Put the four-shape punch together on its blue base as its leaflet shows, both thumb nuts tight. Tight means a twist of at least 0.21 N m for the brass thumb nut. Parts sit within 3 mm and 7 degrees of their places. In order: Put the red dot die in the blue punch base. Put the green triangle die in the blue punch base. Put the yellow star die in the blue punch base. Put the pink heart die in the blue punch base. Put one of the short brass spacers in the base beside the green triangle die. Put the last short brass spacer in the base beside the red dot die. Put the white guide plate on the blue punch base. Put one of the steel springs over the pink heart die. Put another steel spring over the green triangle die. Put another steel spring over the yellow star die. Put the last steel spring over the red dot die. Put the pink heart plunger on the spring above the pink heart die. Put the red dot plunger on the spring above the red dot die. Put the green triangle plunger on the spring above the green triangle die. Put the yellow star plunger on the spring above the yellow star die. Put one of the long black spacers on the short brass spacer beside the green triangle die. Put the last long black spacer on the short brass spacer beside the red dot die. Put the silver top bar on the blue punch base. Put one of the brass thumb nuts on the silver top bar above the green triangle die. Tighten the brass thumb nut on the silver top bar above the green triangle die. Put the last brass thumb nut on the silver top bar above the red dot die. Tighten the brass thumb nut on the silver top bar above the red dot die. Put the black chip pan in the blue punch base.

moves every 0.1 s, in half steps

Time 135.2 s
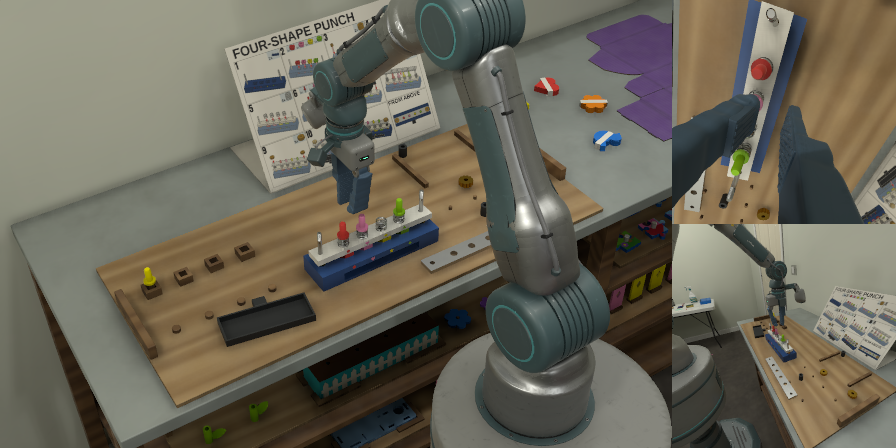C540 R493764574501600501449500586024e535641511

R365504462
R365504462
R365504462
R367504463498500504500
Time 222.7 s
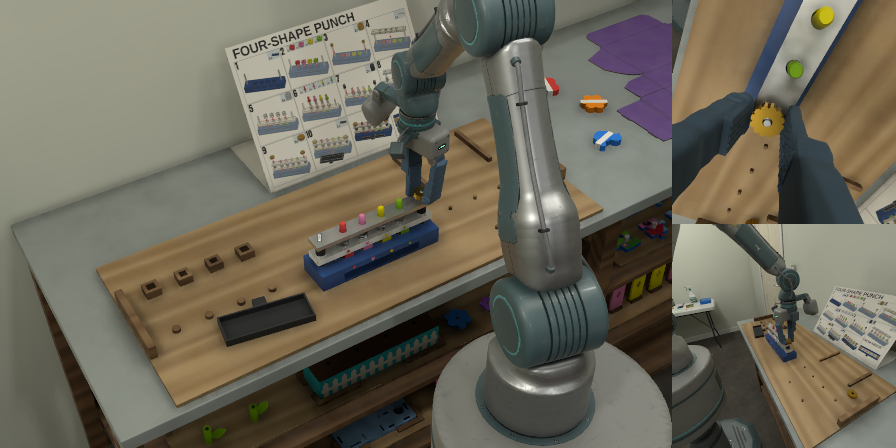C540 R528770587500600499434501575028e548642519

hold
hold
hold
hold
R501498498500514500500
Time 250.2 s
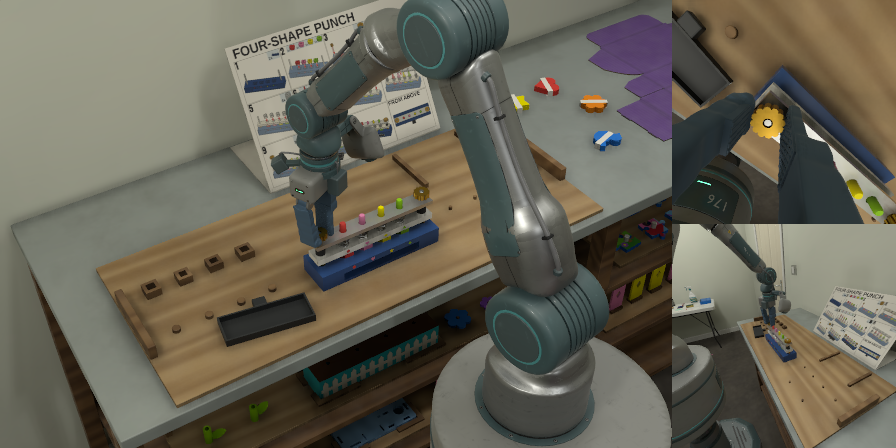C540 R486770560500600500554500584028e531641507

hold
R503498499500500500510
R503498499500500500509
hold
hold
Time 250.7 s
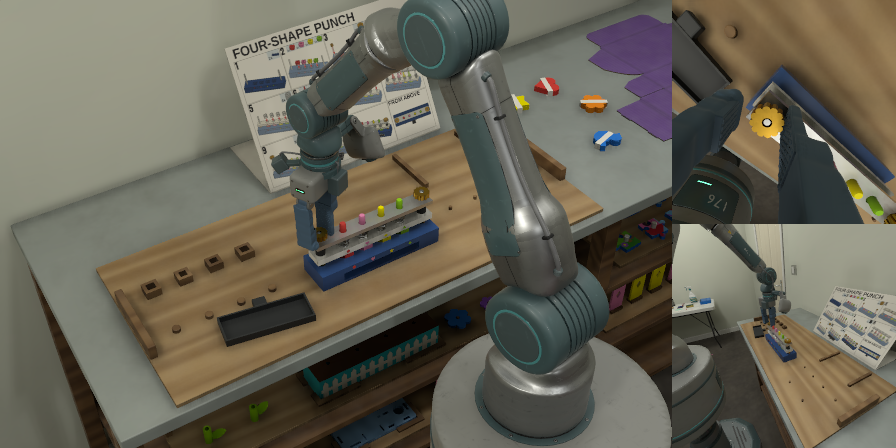C540 R486770560500600499554500584037e531641507

R501496498501492498500
R496494503501450498500
R490490506500406500500
R487488505500382500500
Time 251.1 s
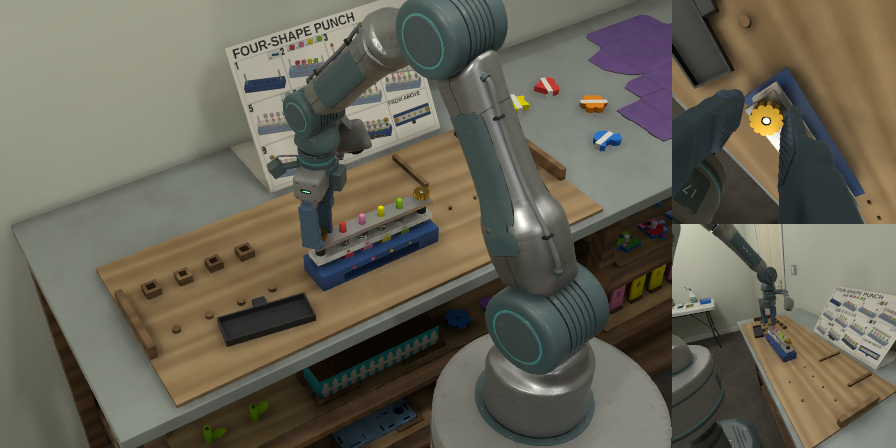C540 R485769561501600500533500594037e531641507

R486490498500378500500
R484492492500378500500
R485496490500380500500
R488498488499380502500
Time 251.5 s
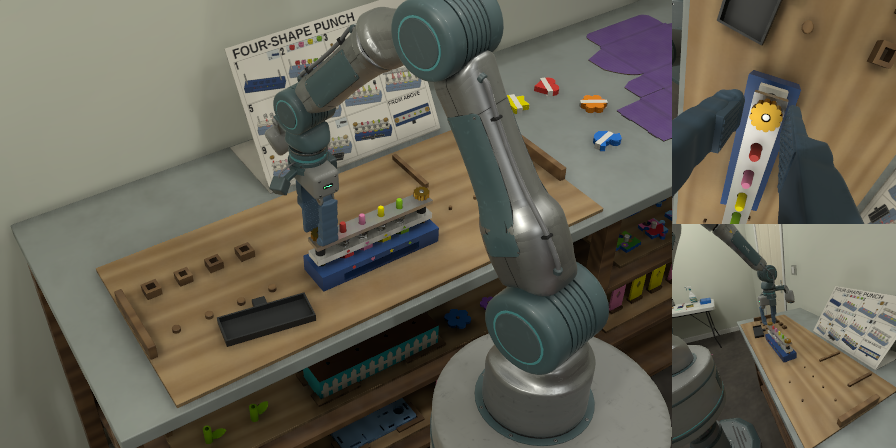C540 R482768561501600500448501585037e529642507

R492498485499378502500
R495498482500378500500
R498498481500380500500
R501496483500380500500
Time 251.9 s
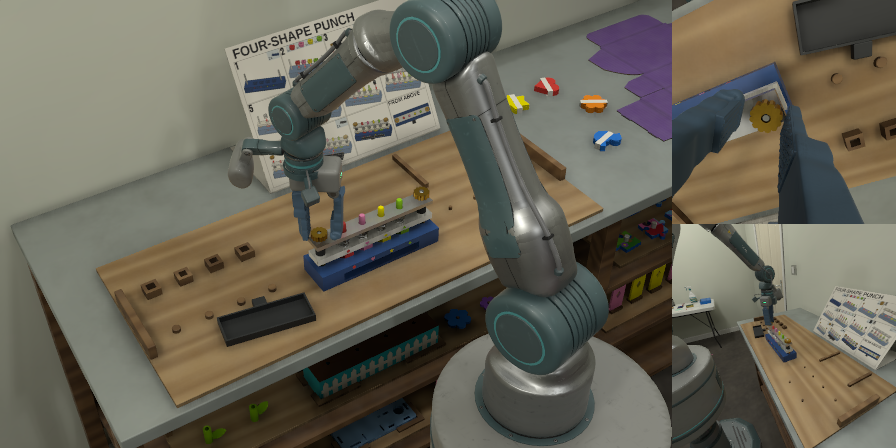C540 R480768558501600500401501514037e529641505

R506496483499378502500
R510498483498378499500
R513498486498380499500
R514498489498380499500
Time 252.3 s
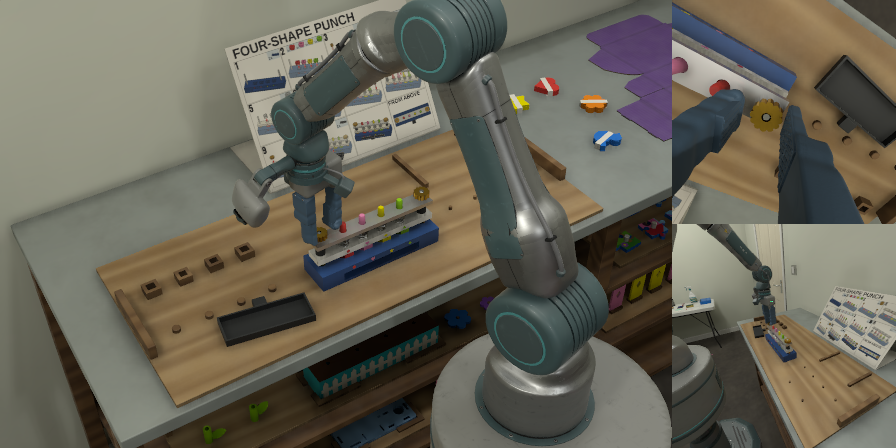C540 R481768554501600500435500424037e530640503

R518498491500378500500
R520498496500378500500
R521496499500380500500
R519498502498380499500
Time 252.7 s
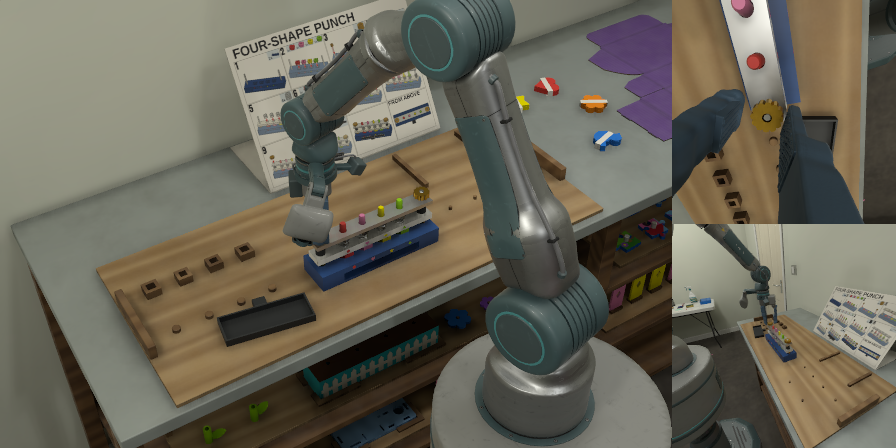C540 R485768553500600500517500402037e533639502

R515498505501378498500
R513498510501378498500
R512498512500380500500
R511502514500380500500
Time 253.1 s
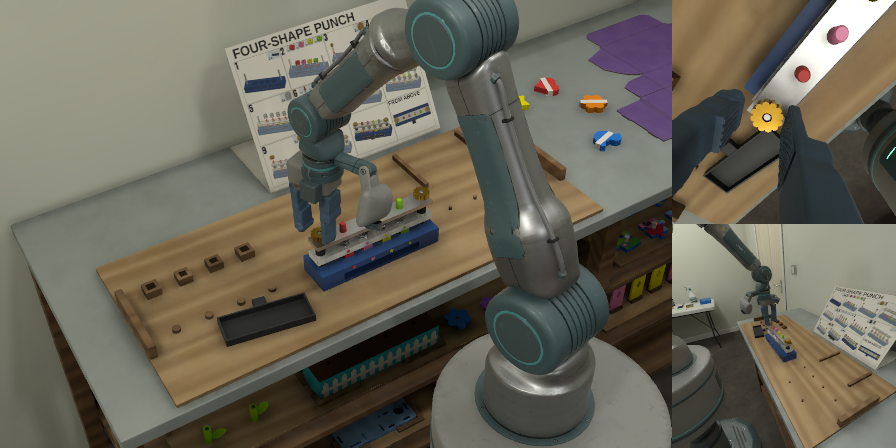C540 R488768555500600499587499451037e534639503

R507506514500378500500
R499508515501378498500
R496506513501388498463
R497502507502428501500
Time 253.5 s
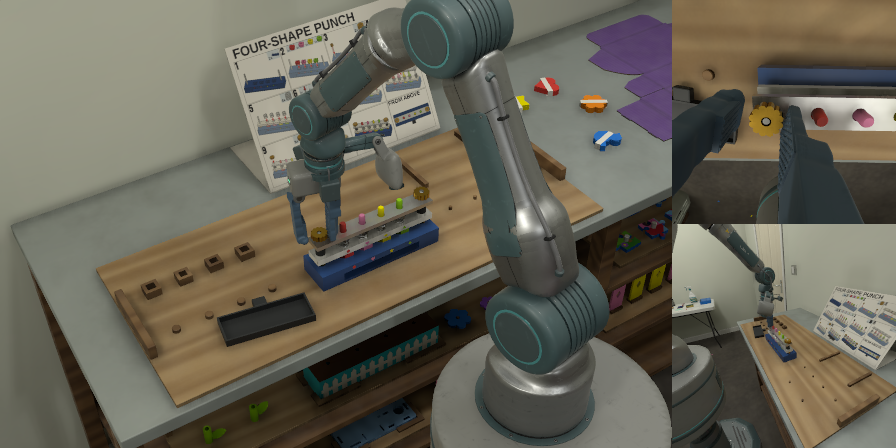C540 R488769558501600499597499526037e532640506

R499500502502472501500
hold
hold
hold
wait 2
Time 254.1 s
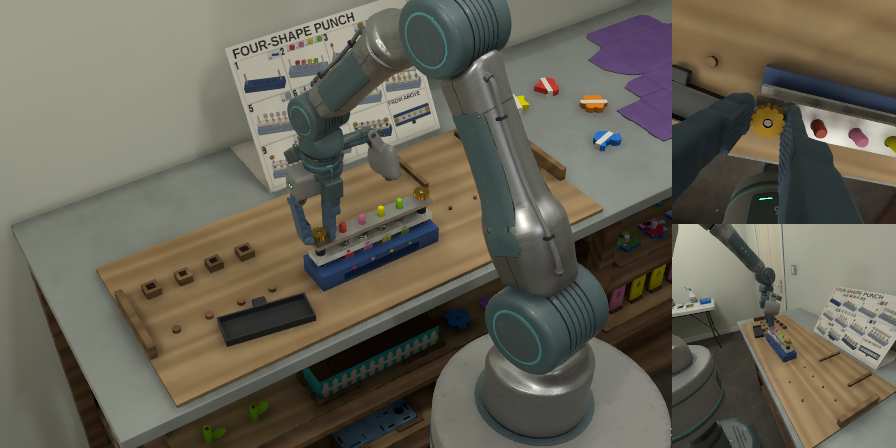C540 R487770559501600500589499546028e532640506

R505498494500550500500
R506498487500600500500
R503498484500622500500
R499498484499622502500
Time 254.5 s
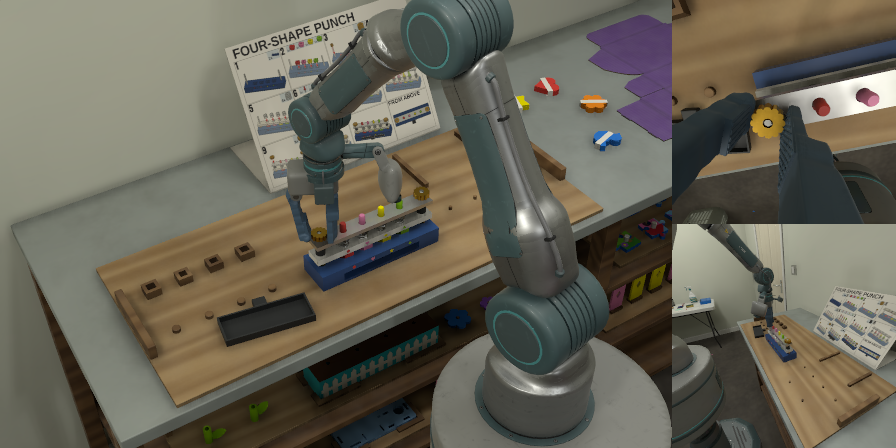C540 R488770557501600500600499491028e532640505

R496498485499620502500
R493498486499620502500
R490498489499622502500
R489498490499622502500
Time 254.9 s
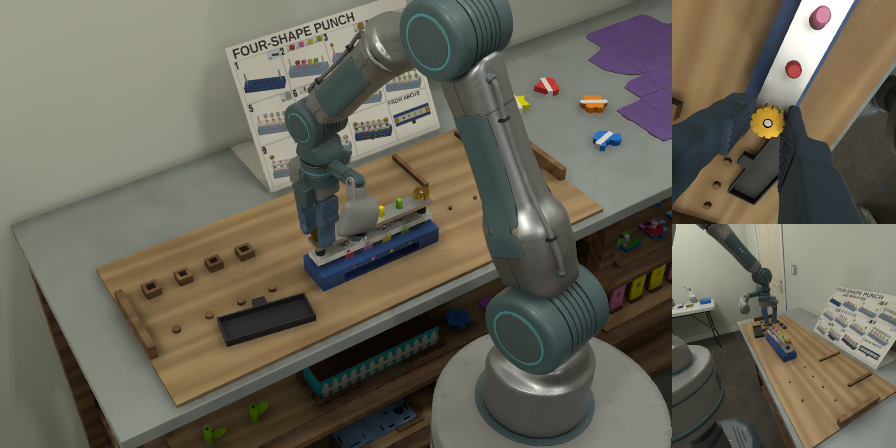C540 R486770555502600500556499417028e532640504

R487498494501620503500
R486498498501620503500
R487498500501622503500
R488498503501622503500
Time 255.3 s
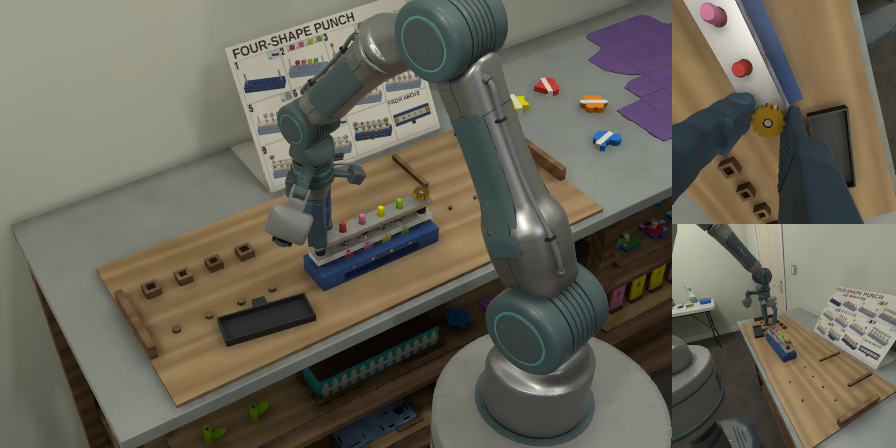C540 R484770554502600499482499402028e530640504

R488498507502620501500
R491498509502620501500
R494498513502622501500
R496498513502622501500
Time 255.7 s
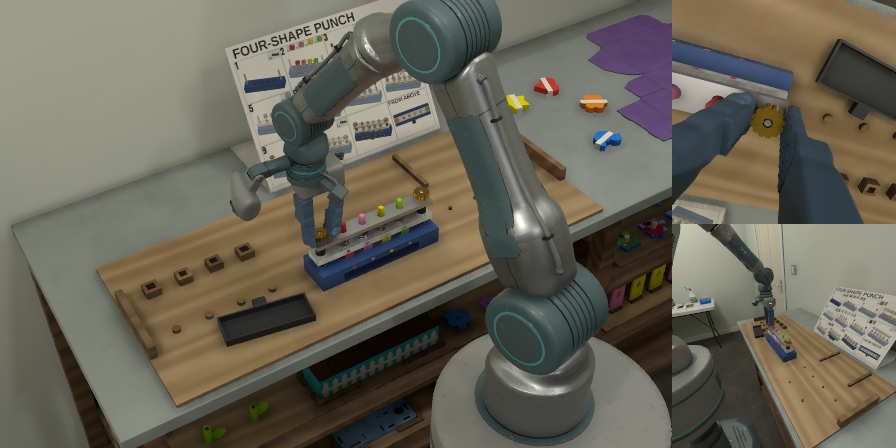C540 R481770556501600498408500462028e529641506

R500498513502620501500
R502498514503620499500
R507498514503622499500
R509498513503622499500
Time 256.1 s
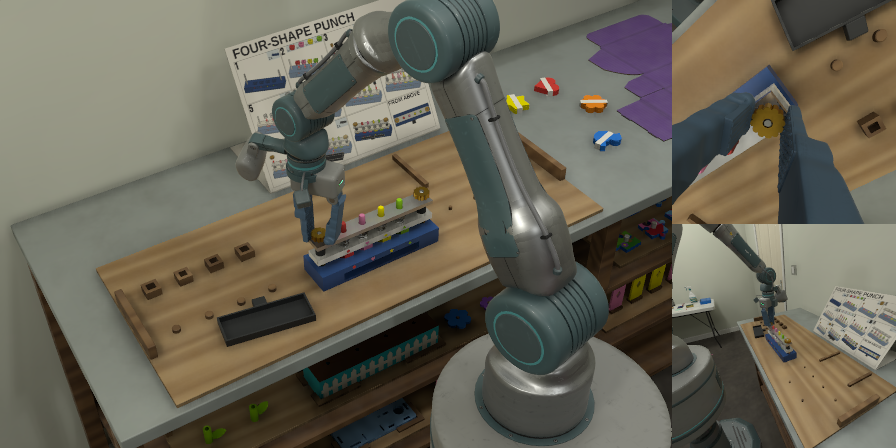C540 R481770559500600499412501547028e529642507

R513498510503620499500
R514498507503620499500
R515498505501620498500
R517498501501622498500
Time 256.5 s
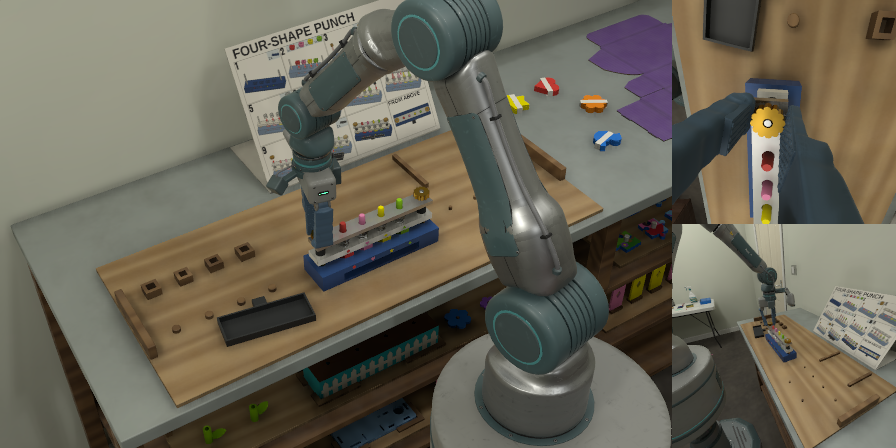C540 R483770561500600499481501598028e530642508

R517498497501622498500
R516498494500612500500
R511498496500572500500
hold
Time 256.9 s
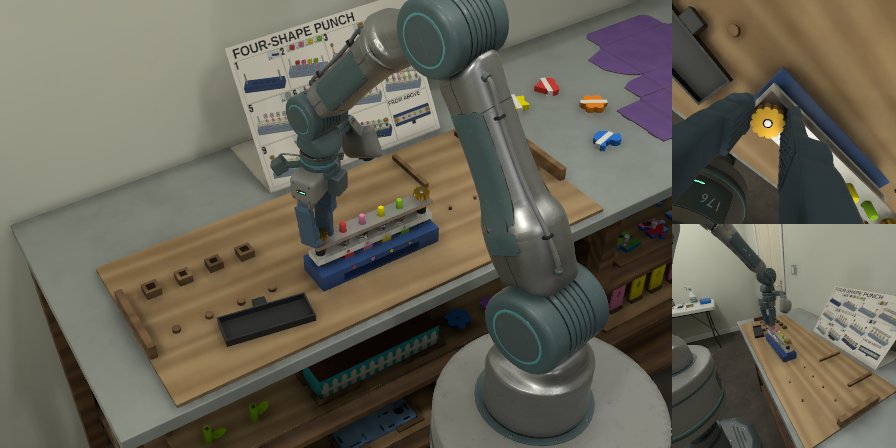C540 R486770560500600500553500585028e531641507

hold
hold
R503498499498500499510
R503498499500500500509
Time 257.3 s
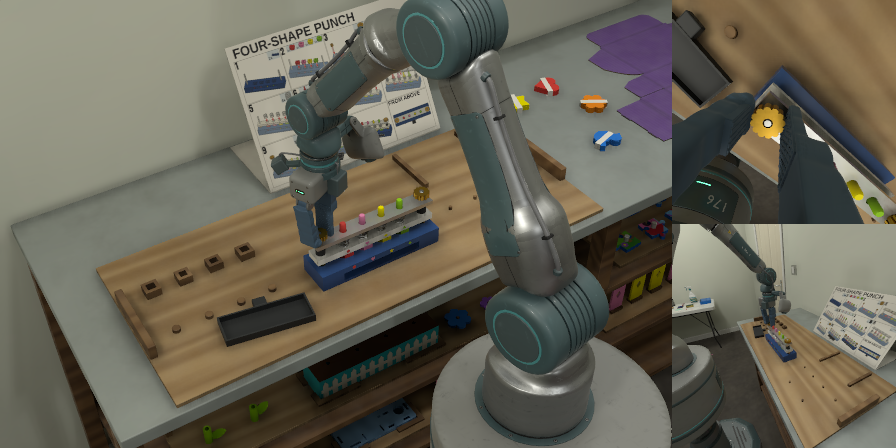C540 R486770560500600500554500584028e531641507

R503498499500500500500
hold
hold
hold
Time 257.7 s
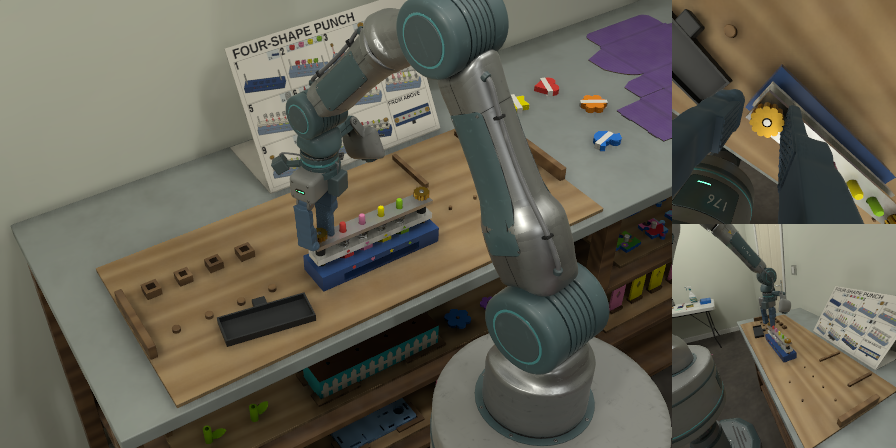C540 R486770560500600499554500584037e531641507

R498494499500474500500
R494490504500426500500
R488488506500392500500
R486488502500380500500
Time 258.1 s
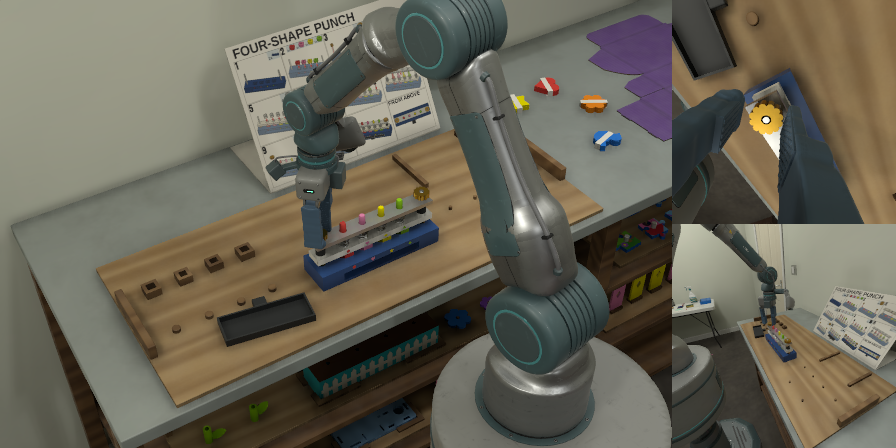C540 R485769561501600499523501597037e531641508

R487490496500378500500
R486494493502378501500
R485498489502378501500
R489498486500378500500
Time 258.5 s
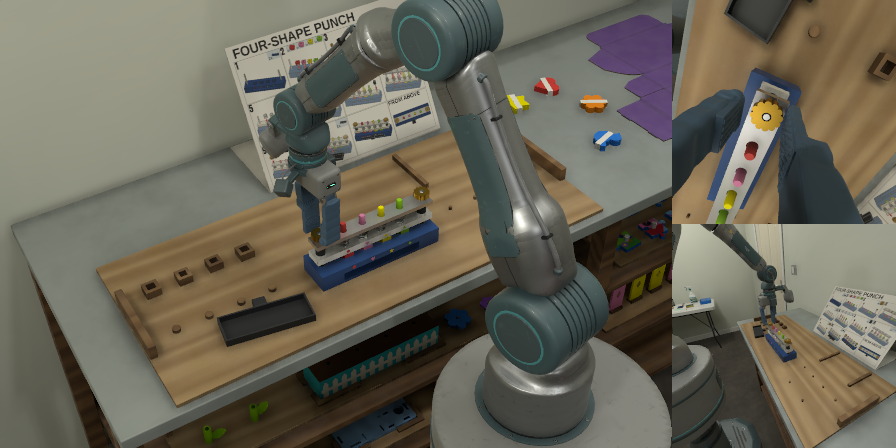C540 R482768561501600500439501579037e529641507

R494498484500380500500
R497498483499380502500
R500498482499378502500
R504496482498378499500
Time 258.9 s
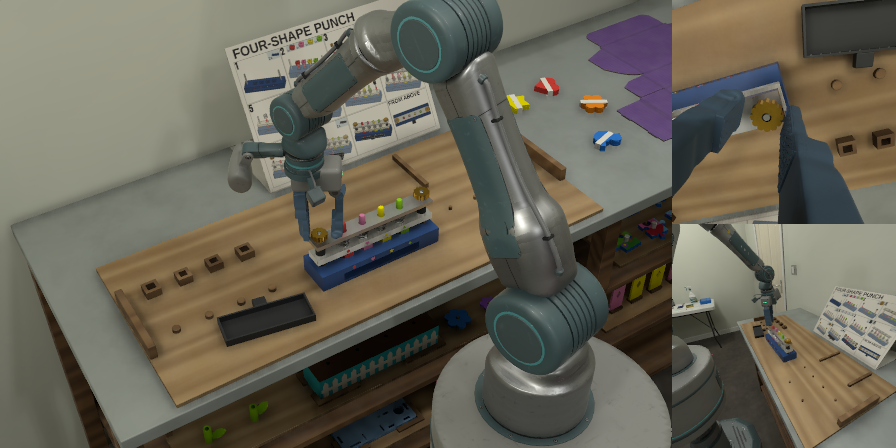C540 R480768557500600500400500491037e529641505

R509496482498380499500
R510498483500380500500
R513498486500380500500
R516498490500378500500
